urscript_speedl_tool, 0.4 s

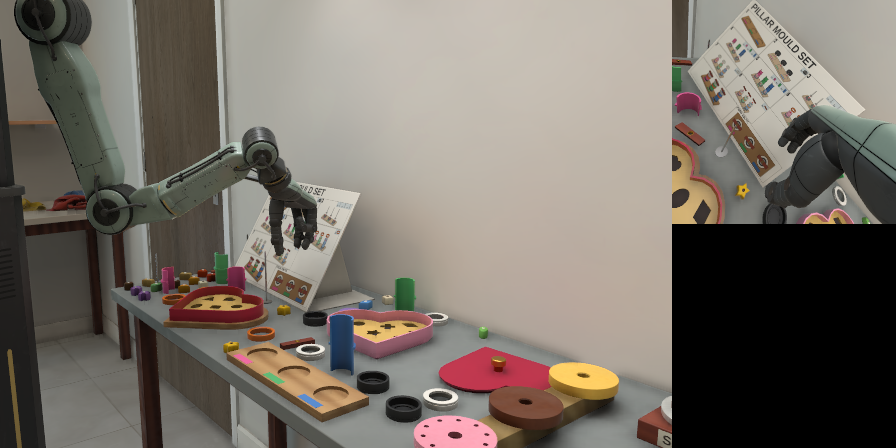R -107 298 1415, -1 100 1, 56 0 83, 62, tips 19 16 149, 31 96 150, 8 96 150, -14 48 80. Base. Camera 1262, 0 17 98, 100 1 0

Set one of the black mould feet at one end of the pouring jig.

speedl(in_tool([-0.171, -0.056, 0.126, 0.00, -0.01, -0.09]), a=5)
rq_move(117)
set_thumb([0.000, 0.000, 0.000])
set_index([0.000, 0.000, 0.000])
set_middle([0.000, 0.000, 0.000])
set_ring([0.000, 0.000, 0.000])
set_base([0.000, 0.000, 0.000])
